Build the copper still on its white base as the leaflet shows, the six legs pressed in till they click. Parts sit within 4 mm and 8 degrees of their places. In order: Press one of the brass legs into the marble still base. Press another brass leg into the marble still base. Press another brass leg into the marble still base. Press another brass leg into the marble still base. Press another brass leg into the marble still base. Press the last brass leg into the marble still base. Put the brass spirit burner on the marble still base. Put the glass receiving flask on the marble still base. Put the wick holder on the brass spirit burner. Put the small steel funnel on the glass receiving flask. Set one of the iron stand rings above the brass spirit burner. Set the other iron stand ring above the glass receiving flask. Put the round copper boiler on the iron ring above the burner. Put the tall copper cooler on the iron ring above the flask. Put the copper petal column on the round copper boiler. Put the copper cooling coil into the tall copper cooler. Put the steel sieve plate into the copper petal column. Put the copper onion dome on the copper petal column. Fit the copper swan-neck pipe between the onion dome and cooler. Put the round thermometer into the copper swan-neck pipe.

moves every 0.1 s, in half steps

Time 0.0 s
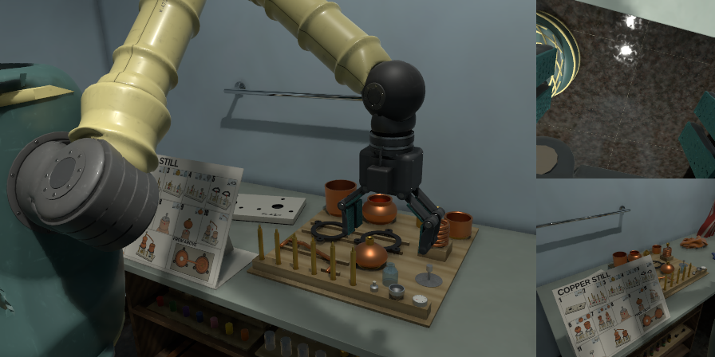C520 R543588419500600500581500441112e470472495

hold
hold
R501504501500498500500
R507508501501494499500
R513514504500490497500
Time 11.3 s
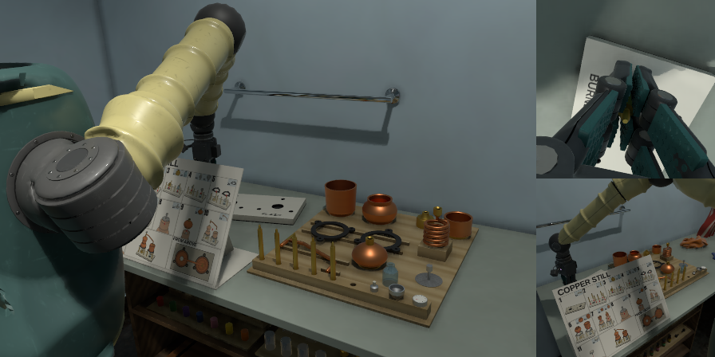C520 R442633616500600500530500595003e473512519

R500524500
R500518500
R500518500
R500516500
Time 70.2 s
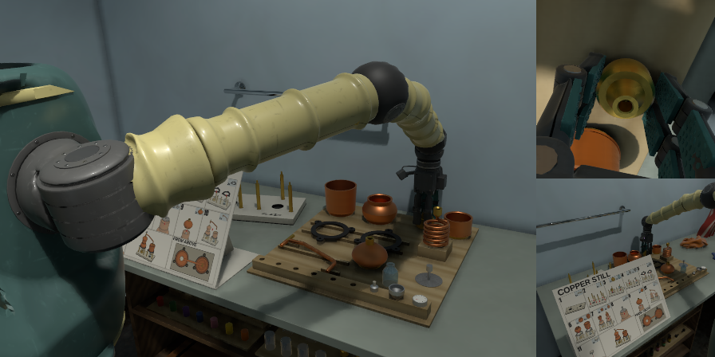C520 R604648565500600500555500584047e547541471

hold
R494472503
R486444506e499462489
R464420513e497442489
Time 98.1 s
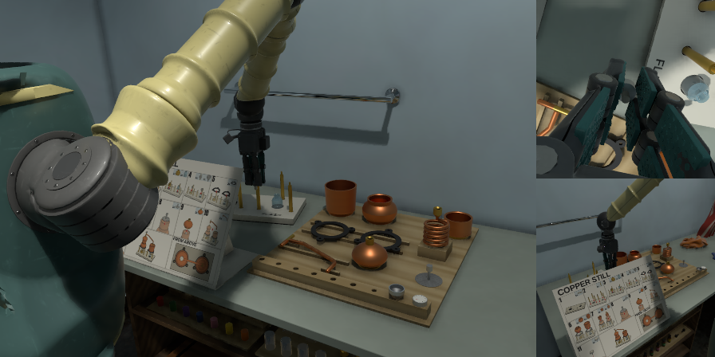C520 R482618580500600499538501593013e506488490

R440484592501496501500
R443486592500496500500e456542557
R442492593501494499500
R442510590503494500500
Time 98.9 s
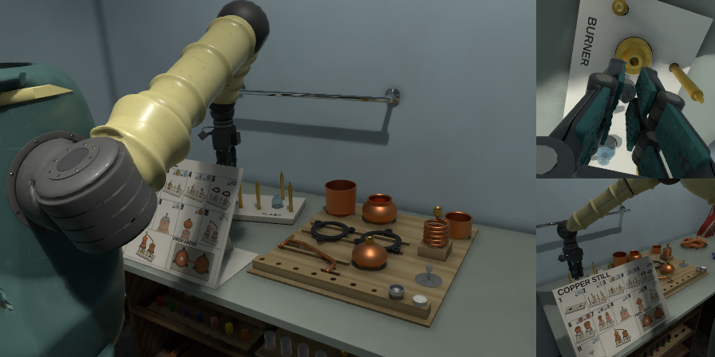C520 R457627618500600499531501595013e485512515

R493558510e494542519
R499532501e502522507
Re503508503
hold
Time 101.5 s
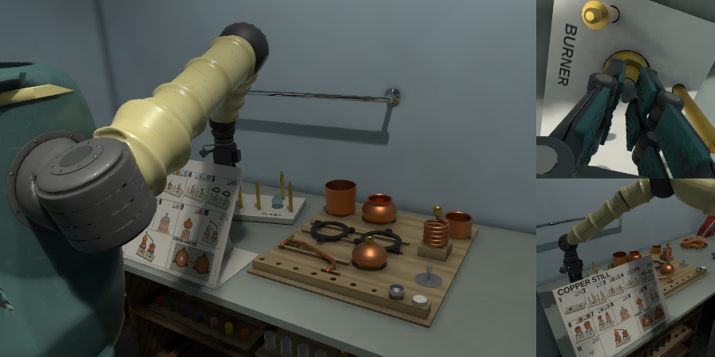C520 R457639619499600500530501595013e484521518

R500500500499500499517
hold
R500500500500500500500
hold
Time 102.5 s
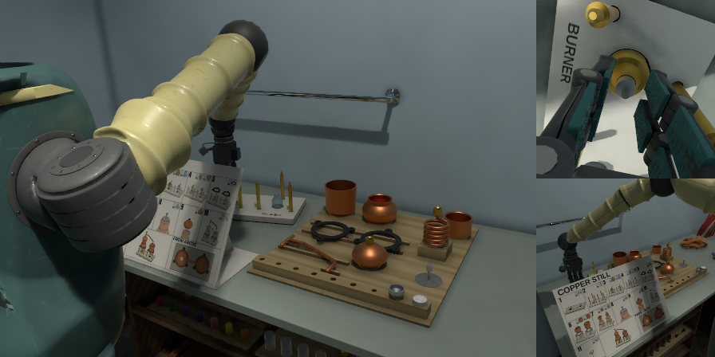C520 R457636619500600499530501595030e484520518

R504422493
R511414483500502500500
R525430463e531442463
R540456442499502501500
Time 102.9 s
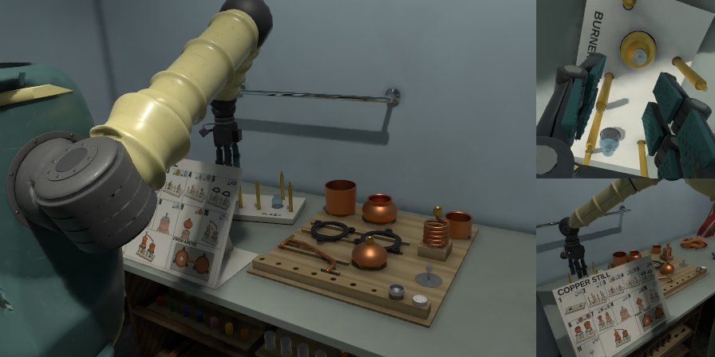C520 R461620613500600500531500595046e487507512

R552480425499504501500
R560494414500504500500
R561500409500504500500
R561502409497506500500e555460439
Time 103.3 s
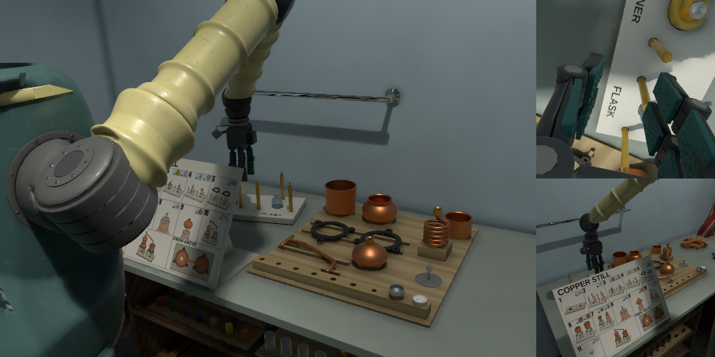C520 R474618595500600500534500594046e499495499

R563506411497506500500e554468441
R563510411e551470441
R560510411499504501500e547472440
R560510411499506501500e544474440
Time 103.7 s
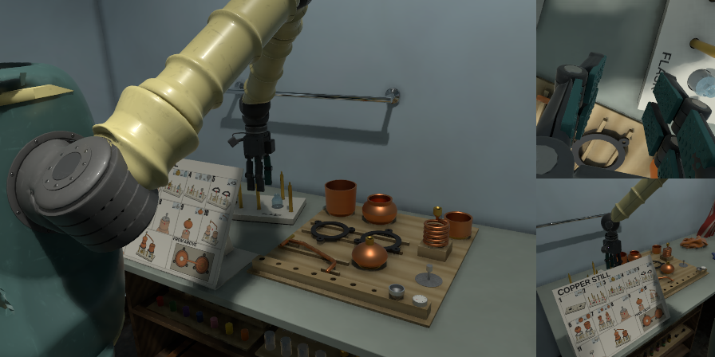C520 R487621575499600500538500593046e510488486

R560510411499504499500e543476439
R560510411499504499500
R561510409499506499500
R560510411
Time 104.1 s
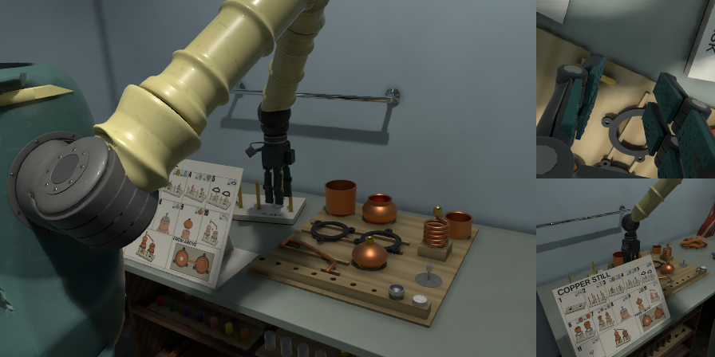C520 R499623558500600500541500591046e519483472

R561510412499504501500
R560510411499506501500e539490433
R560510411e537490433
R560510411499504499500e534492433
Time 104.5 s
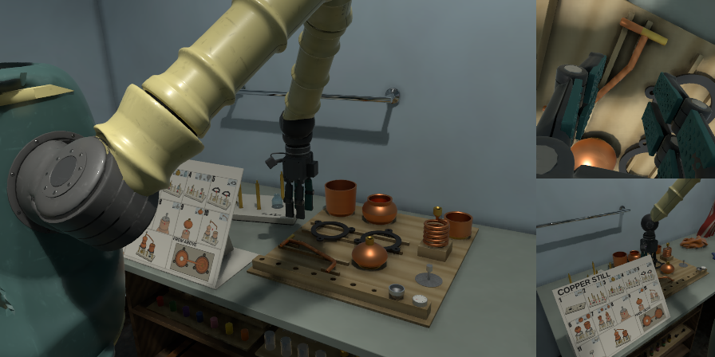C520 R514625536499600500544500590046e527480457

R560510414499506499500e532492432
R560510414e529494429
R561512409499504499500e528496428
R560510411499506499500
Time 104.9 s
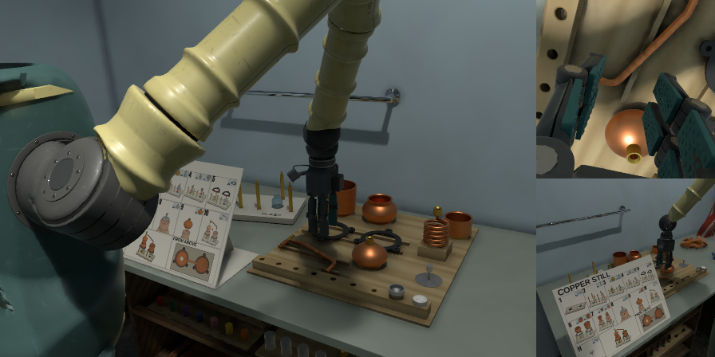C520 R528628516500600500547500588046e534479441

R558510412
R558510412499504499500
R560510411500506500500
R561510412e525510417
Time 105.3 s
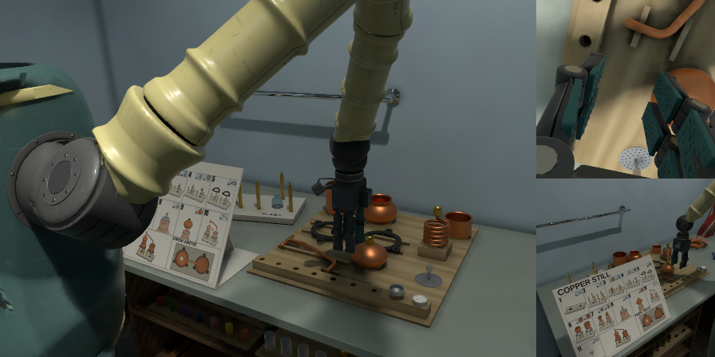C520 R539630499500600501550500586046e540478423

R561512412499504499500e523512415
R561514412499506499500
R560516414
R556518418499504499500
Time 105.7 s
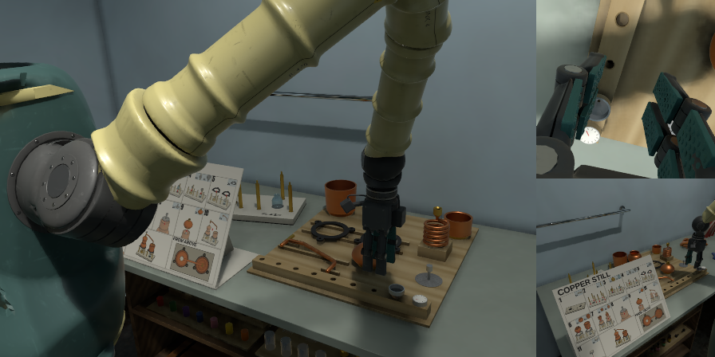C520 R553633480499600501553499585046e544482404

R544522434e512518451
R529524456499502499500
R515516478
hold
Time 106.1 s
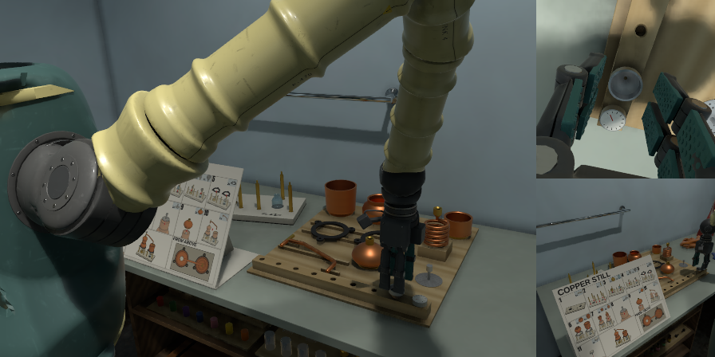C520 R560638469500600501555500584046e546485396

hold
hold
hold
hold
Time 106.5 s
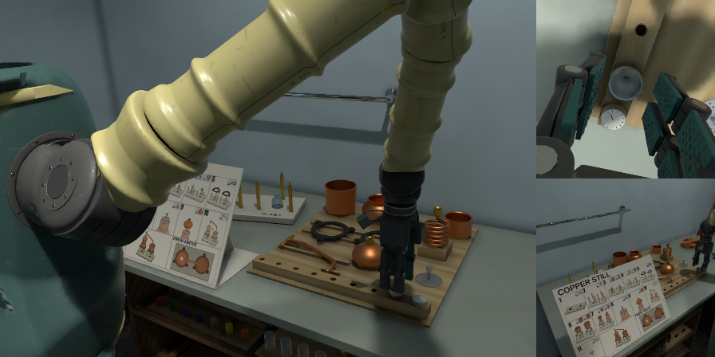C520 R560638469500600500555500584046e546485397

hold
R497498503
hold
R499500501
R500500500
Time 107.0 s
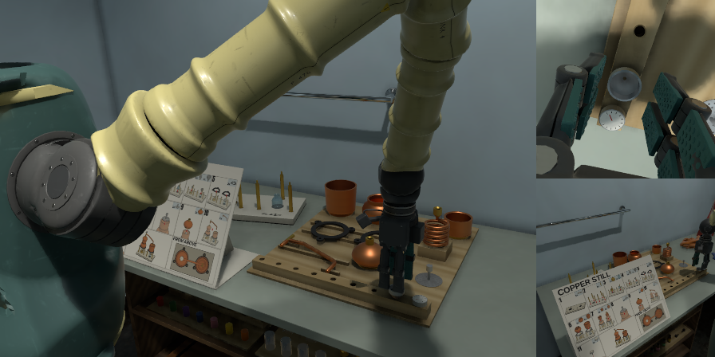C520 R560638469500600500555500584046e546485397

hold
R500504500
R501516499499502501500
R503522497
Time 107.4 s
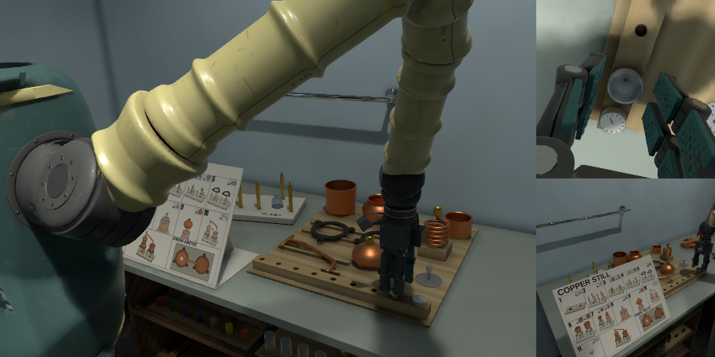C520 R561640469499600500555501583046e547486398

R503520500
R499512501
R497504500
hold
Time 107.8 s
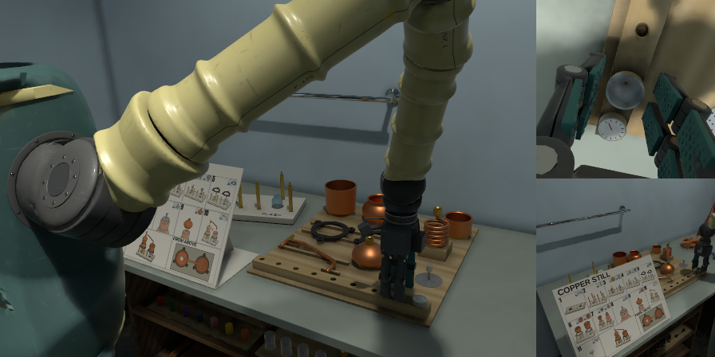C520 R561642469499600500555501583046e548487400

hold
R499500501500500500460
R499500501500500500460
R499498501501500499460
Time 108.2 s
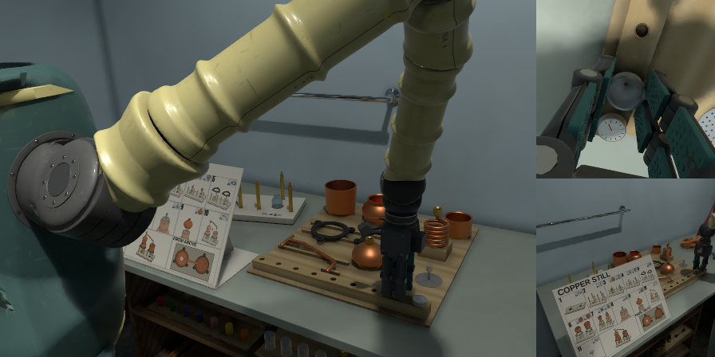C520 R561643469499600500555500583029e548487400

R500498500501500499470
hold
hold
hold
hold
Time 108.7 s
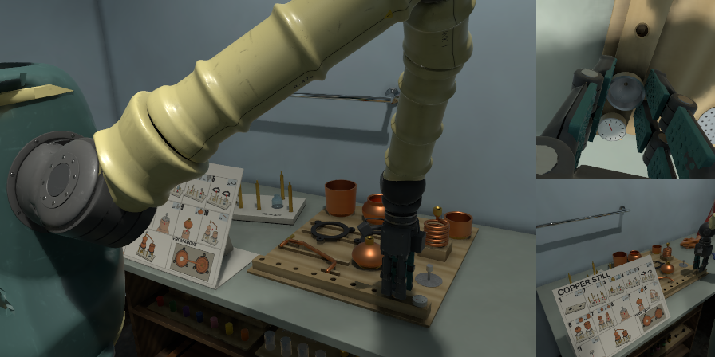C520 R561642469499600500555500583029e548487400

R499476501
R496452507e483478477
R484442526499498499500e481472491
R468446547
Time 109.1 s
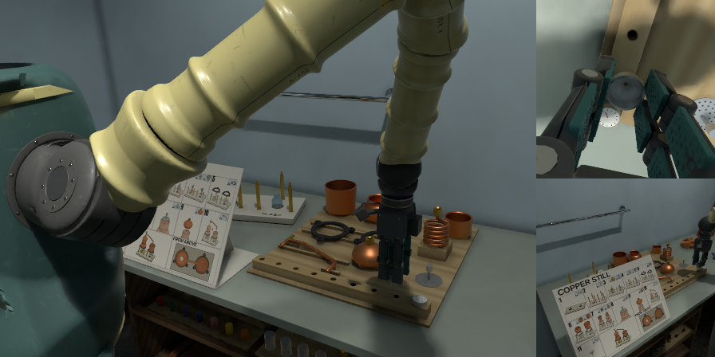C520 R559634471500600500555500584029e545483397

R455460573499498501500
R444472587500496500500
R445478590500496500500e486486574
R442478593501496501500e486492571
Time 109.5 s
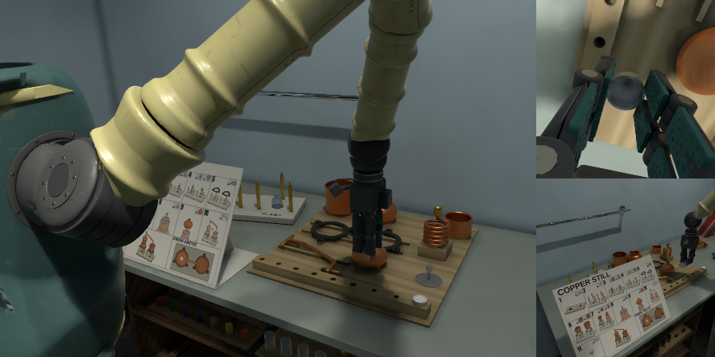C520 R548627489500600499553501585029e541478412

R445482593e485494573
R443484595501496501500e482496579
R442488596e481500580
R445492596501496499500e480504582
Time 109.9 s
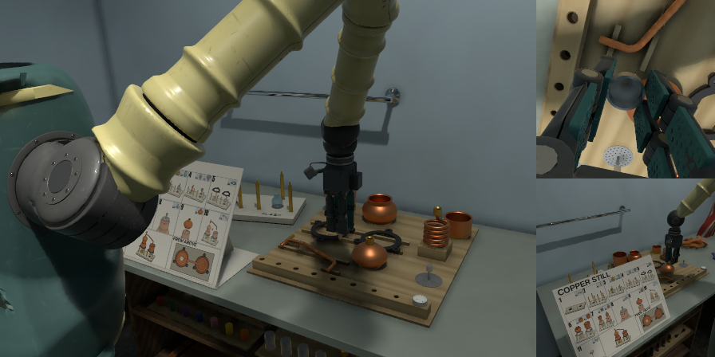C520 R534624512500600499550501586029e537477430

R446492597503496500500e480508579
R448492596501496501500e478508577
R446492597501496501500e475512578
R448494599501496501500e474514576
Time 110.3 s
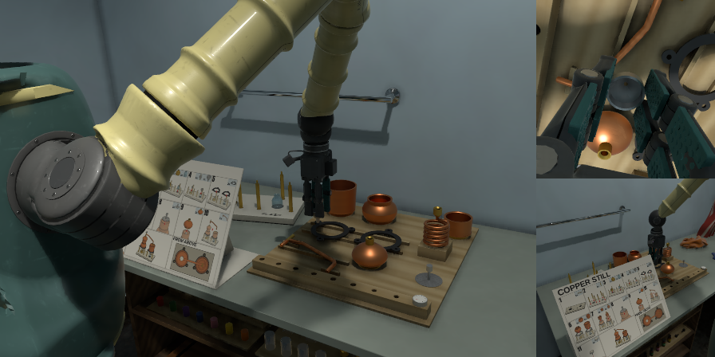C520 R524622531500600499548501588029e531478447

R448494599501494499500e472516575
R451492598501494499500e472518572
R452492600501496501500
R453492598501496501500
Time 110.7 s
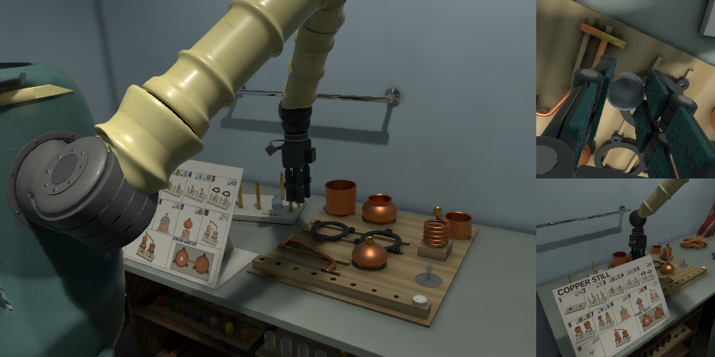C520 R511620555500600499544501590029e525483464

R455492600503494500500
R456494601501494499500
R461494602501494499500
R462494604501492501500e470542565
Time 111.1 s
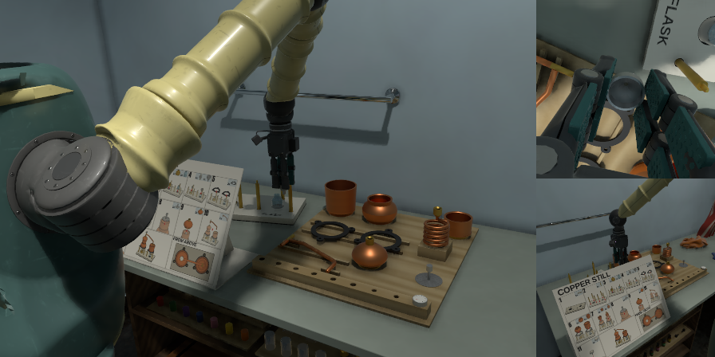C520 R502619578500600499540501592029e517489480

R468496603501492501500e475550563
R475504604501492499500e469554567
R485522600501490499500
R491542587501490499500
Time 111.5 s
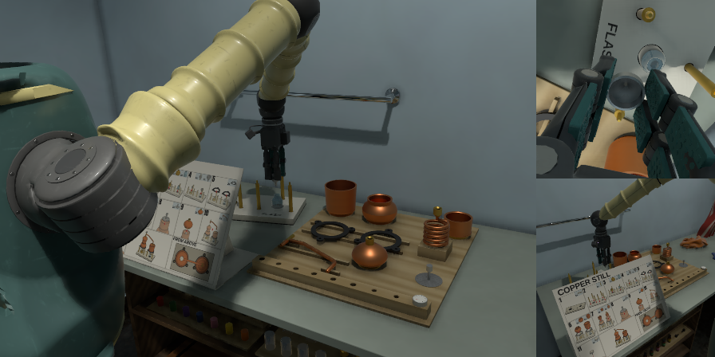C520 R497622600499600498533502594029e510502495

R500552559503494500500
R504548534503496500500
R503528514
hold
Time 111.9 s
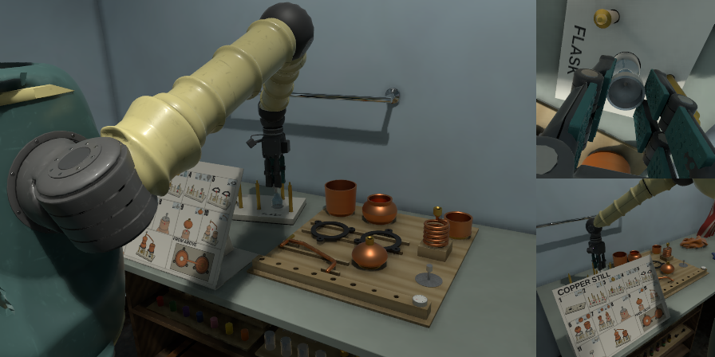C520 R497630607499600499531501595029e508513503

hold
hold
hold
hold
R501500499
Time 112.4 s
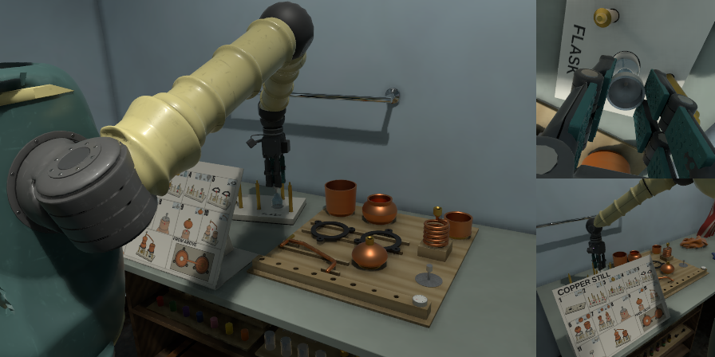C520 R497630607500600500531501595029e508513503

hold
R501500499
hold
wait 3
R500502500
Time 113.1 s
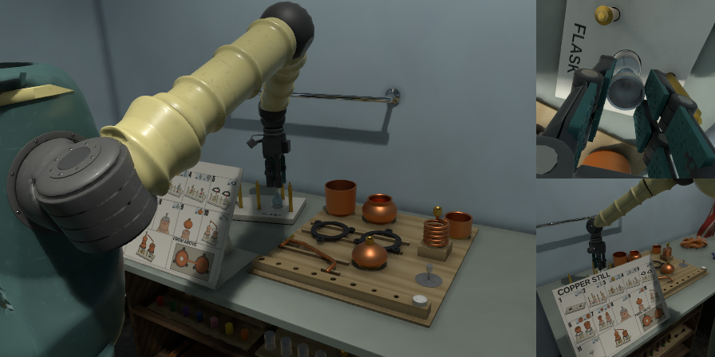C520 R497630606500600500531501595029e508512503

R500506500
R500510500
R500510500501500499500
R500510500
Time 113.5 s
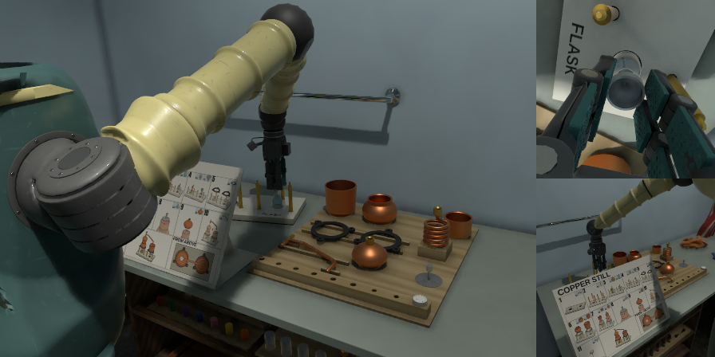C520 R498632606500600500531500595029e508513503

R499510499
R499510499
R499510501
R499510501
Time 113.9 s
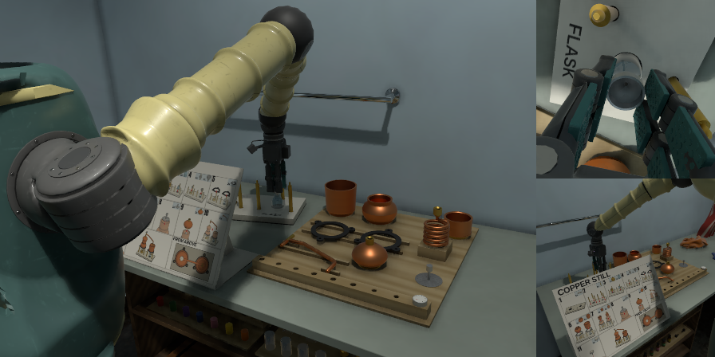C520 R497634607500600500531500595029e508515504

R500508500
R499504499
hold
hold
R500502500
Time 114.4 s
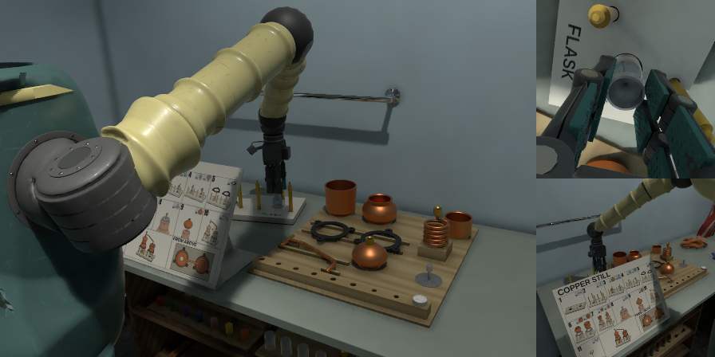C520 R497635606500600500531500595029e508515504

R500502500500500500513
hold
hold
hold
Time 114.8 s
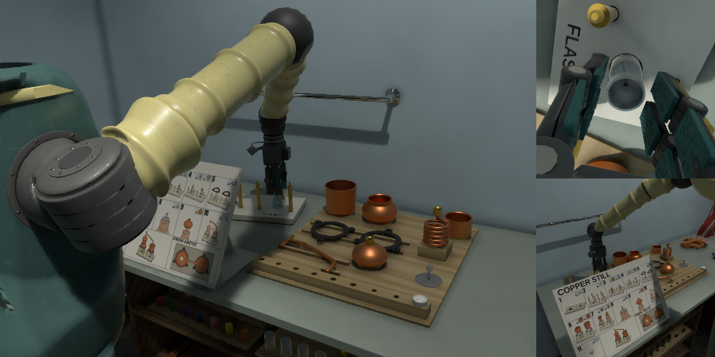C520 R497635606500600500531500595042e508515504

hold
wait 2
R500476500500500500496
R501450499
R508430491500502500500e509460476
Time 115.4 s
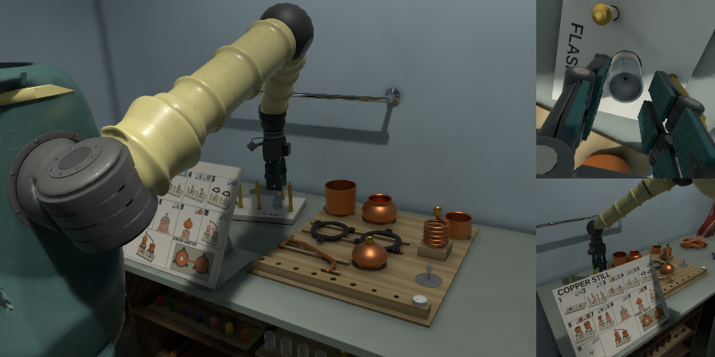C520 R498630606500600500531500595038e508512503

R519428482500504500500e517460470
R538448467499508501500
R553472454499514501500
R567490442500516500500
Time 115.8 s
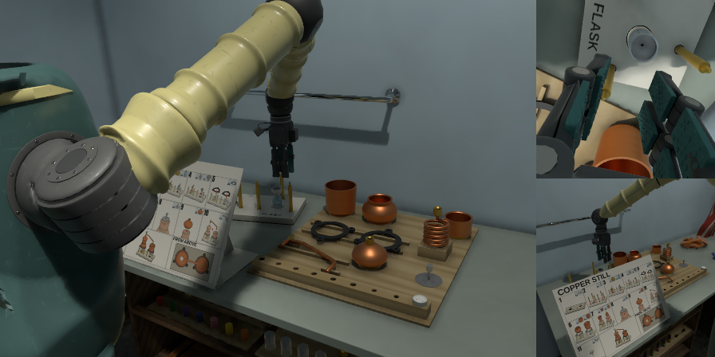C520 R505619600500600500537500593038e513503494

R574502437500516500500
R575510436499516501500
R574516437497518500500e545494451
R572518436499518499500
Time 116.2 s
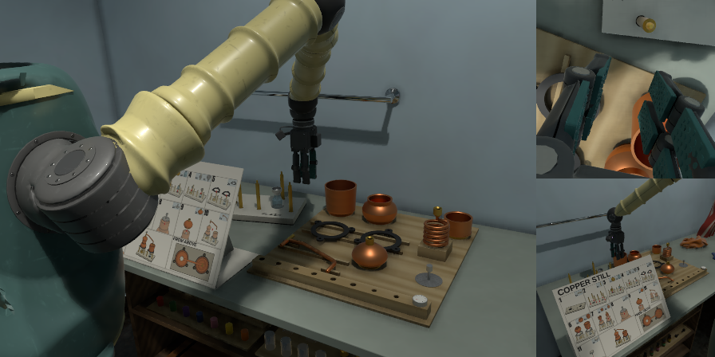C520 R522621586500600500548500587038e522500483

R572520436500516500500
R571520437500516500500
R568520440500516500500
R553516454499512499500
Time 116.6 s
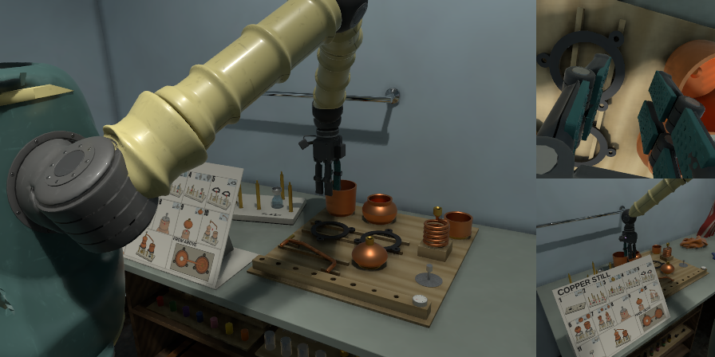C520 R537625572500600501559500581038e530499473

R535512467497508500500
R518506484
hold
hold
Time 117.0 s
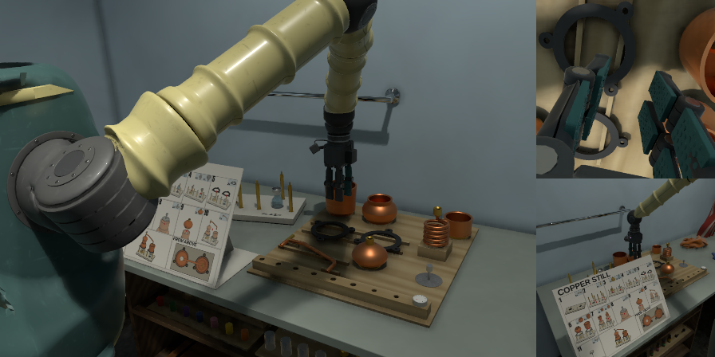C520 R543627567499600500562501579038e533499470

hold
hold
hold
R499498501
hold
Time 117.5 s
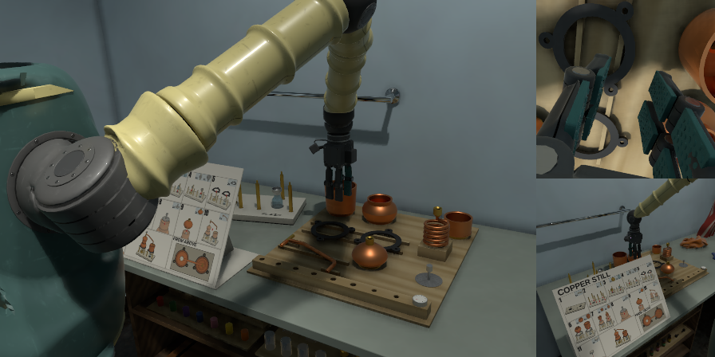C520 R542627568499600500562501579038e532499471

hold
hold
R497504494500516500500e499496499
R497508489501532499500
R498508487501538499500
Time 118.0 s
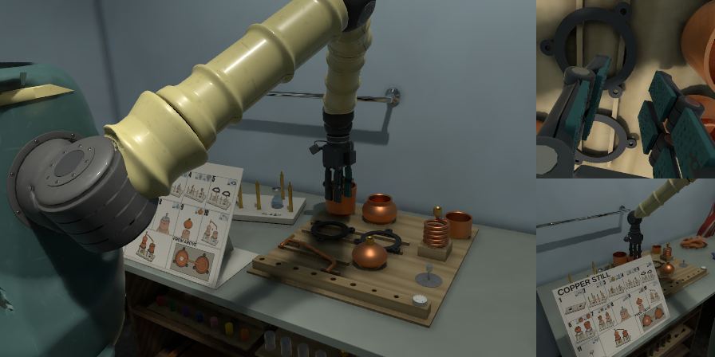C520 R542628567500600500571500571038e531498471

R497506489500538500500
R497508489500538500500
R497510489500536500500
R498508487500536500500
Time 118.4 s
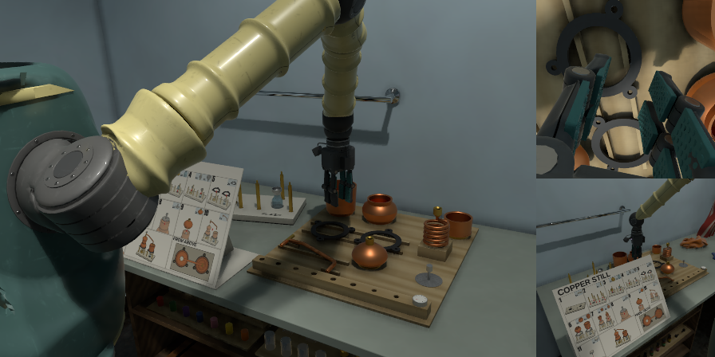C520 R542630564500600500586500550038e528495473

R498506487500536500500e489492506
R498508487499536499500e489492506
R498508490500538500500e486492509
R498508490500538500500
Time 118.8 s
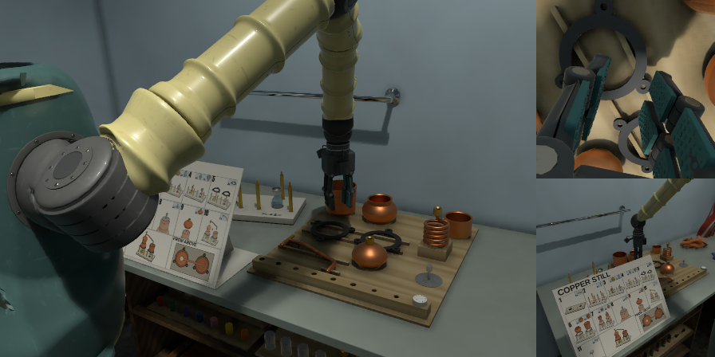C520 R541631562500600500597500525038e525493474

R498508487500536500500
R497508486500536500500
R497508489500536500500
R498508490499538499500
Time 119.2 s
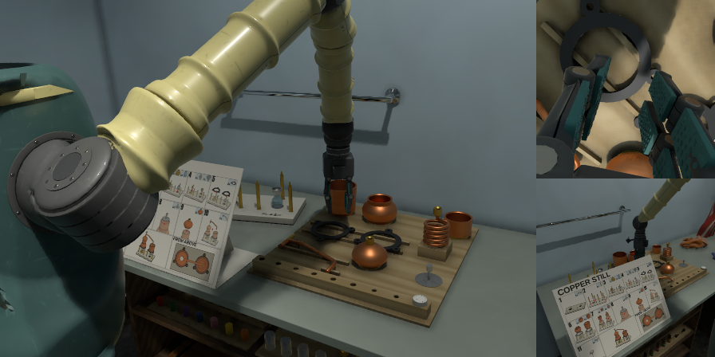C520 R541634559500600501600500496038e521490476

R497508489499538499500
R498508487500536500500
R498508487500536500500
R498510487500538500500
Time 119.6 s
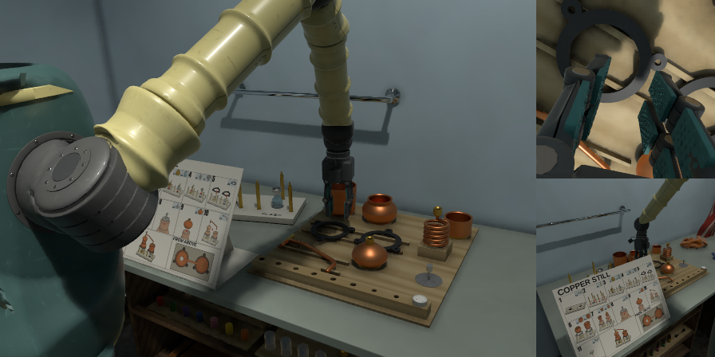C520 R541635557500600500595500468038e517488479

R497510489500536500500
R498508487500536500500
R497508489500538500500
R498508487499538499500
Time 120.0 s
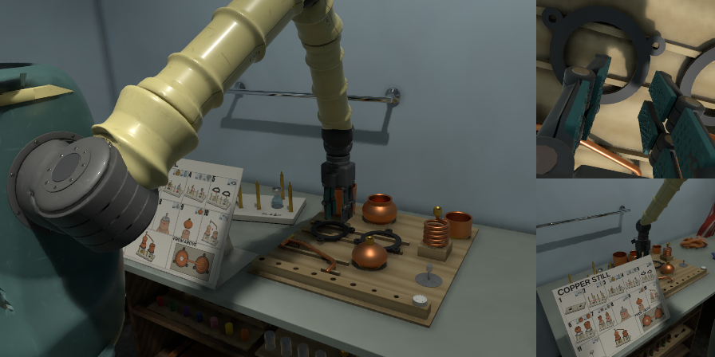C520 R540638554500600500580500440038e513487482

R497508489499536499500e488498510
R498508490500536500500e490498508
R499508489500536500500
R498508487500536500500
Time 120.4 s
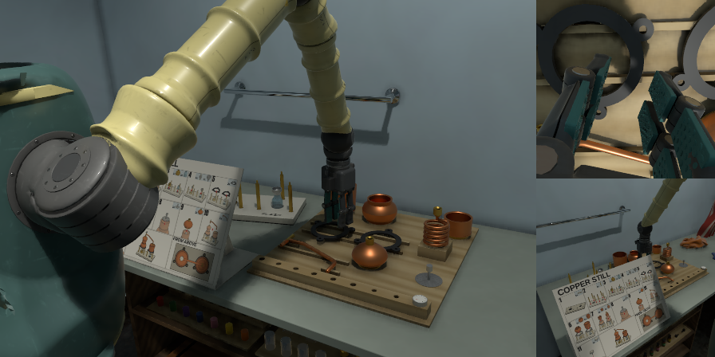C520 R540640551500600500560500420038e509487485

R497508489500534500500
R498504493500522500500
hold
hold
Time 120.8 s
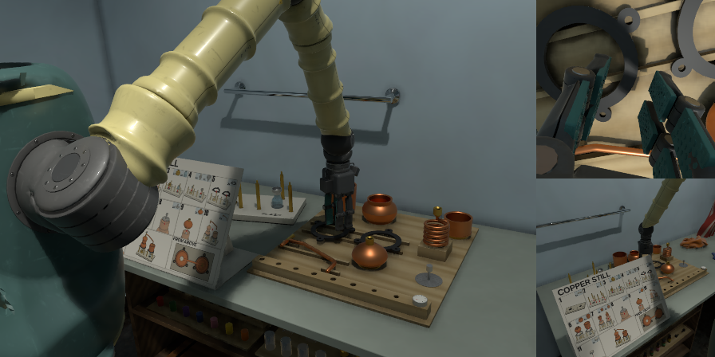C520 R540641550500600500545500411038e507486487

hold
R497520500
R497538500
R500542500
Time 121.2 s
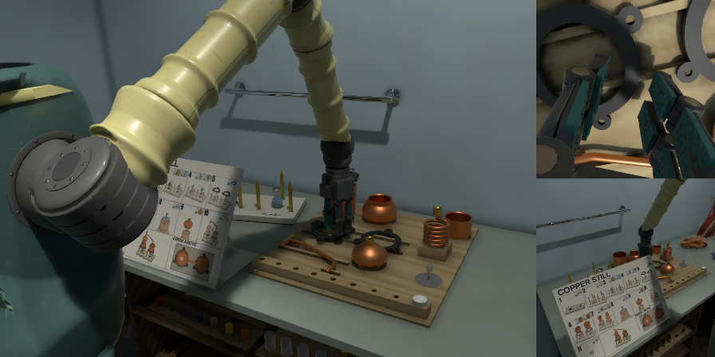C520 R539646550500600500546500411038e508489488

R500534500
R499518499
hold
R500500500500500500490
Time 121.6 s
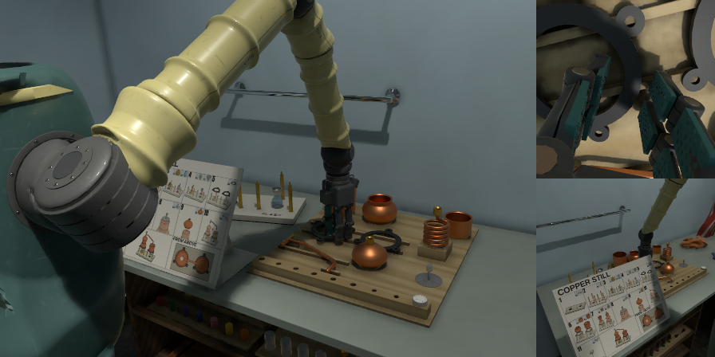C520 R539650550500600500546500411038e509492490

R500500500500500500462
hold
hold
hold
hold
